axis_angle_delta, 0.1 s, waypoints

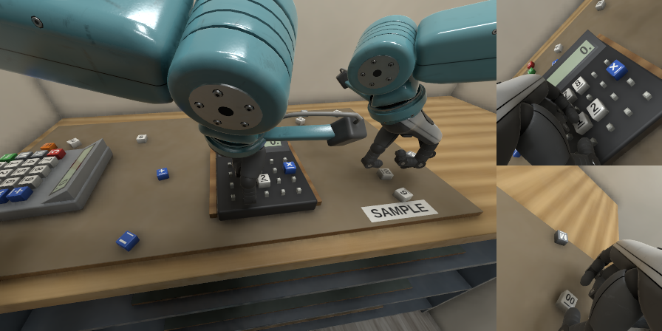R 546 -270 894, 0 0 -100, -3 -100 0, 21, tips 16 21 106, 17 72 108, 6 43 74. L 484 2 909, -8 -1 -100, -99 -12 8, 13, tips 17 -27 107, 17 -66 107, 7 -43 72. Base. Head 0 40. Camera 264 0 1141, 77 0 -64, 0 -100 0

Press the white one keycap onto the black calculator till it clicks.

right position: 0.0 0.0 -0.1; rotation: 0.26 -0.01 0.96 0.8; gripper: 2.2; thumb: 0.0 0.0 0.0; index: 0.0 0.1 0.0; middle: 0.0 0.0 -0.1
left position: -0.1 0.1 -0.9; rotation: 0.42 0.90 -0.14 0.5; gripper: 1.3; thumb: 0.1 0.1 0.0; index: 0.0 0.0 0.1; middle: 0.0 0.0 0.2
head: -0.6 0.5
